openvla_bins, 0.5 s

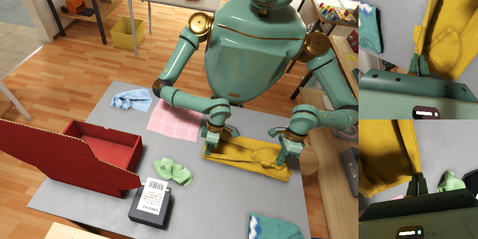R 122 138 846, -14 83 54, -20 51 -84, 4. L 399 166 785, -14 83 54, 20 -51 84, 4. Base. Camera 784, 6 -62 -79

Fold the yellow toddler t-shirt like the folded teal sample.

131 119 138 107 123 130 0 137 106 157 106 123 131 13 128 128 128
